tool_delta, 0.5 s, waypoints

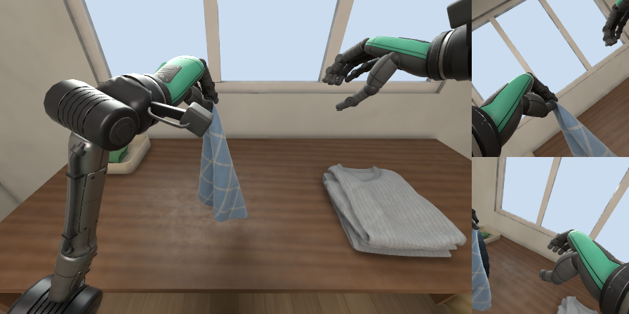R 195 117 378, -45 81 38, -13 -48 87, 52, tips 15 13 124, 21 81 125, 4 81 125, -12 81 121, -28 82 110. L -51 136 379, 28 67 69, -23 74 -63, 0, tips 15 -40 124, 23 -49 125, 5 -48 126, -13 -47 121, -28 -48 109. Base. Head 0 32. Camera 1368, 0 59 81, 100 0 0

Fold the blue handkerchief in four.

R493497503501502501499t500500500i500499500m500500500l500500500 L485496502486482487500t502484494i498510496m500505497r500500500l500500500 B500500500
